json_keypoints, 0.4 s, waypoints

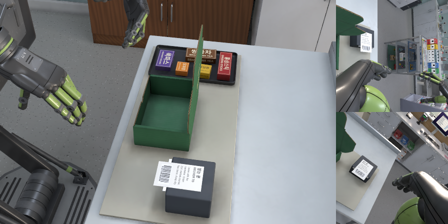R 370 -364 363, 0 0 -100, 100 0 0, 96, tips 15 -12 123, 21 106 124, 4 106 125, -13 107 122, -28 104 102. L 424 -94 398, -45 -89 1, -69 36 63, 96, tips 15 12 123, 21 -106 124, 4 -106 125, -13 -107 122, -28 -104 102. Base. Camera 676 -918 925, -11 71 -69, 99 16 1
{"right": {"points": [369.9, -364.3, 483.2, 311.7, -364.0, 363.4, 427.7, -364.0, 363.1], "thumb": [14.9, -12.0, 123.1], "index": [21.1, 105.6, 124.2], "middle": [3.9, 106.3, 125.3], "ring": [-12.6, 106.7, 121.6], "little": [-28.2, 104.4, 102.2]}, "left": {"points": [478.7, 13.1, 396.1, 384.3, -72.9, 434.4, 464.3, -114.8, 361.4], "thumb": [15.1, 12.0, 123.1], "index": [21.1, -105.7, 124.2], "middle": [4.0, -106.2, 125.3], "ring": [-12.5, -106.9, 121.6], "little": [-28.2, -104.4, 102.2]}, "base": [0.0, 0.0, 0.000]}

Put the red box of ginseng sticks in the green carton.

{"right": {"points": [369.9, -365.3, 482.7, 311.8, -365.2, 362.8, 427.8, -365.2, 362.6]}, "left": {"points": [473.2, 53.2, 400.8, 459.5, 12.9, 527.1, 489.0, -69.3, 450.7], "thumb": [15.0, 12.0, 123.1]}, "base": [0.0, -0.5, 0.000]}
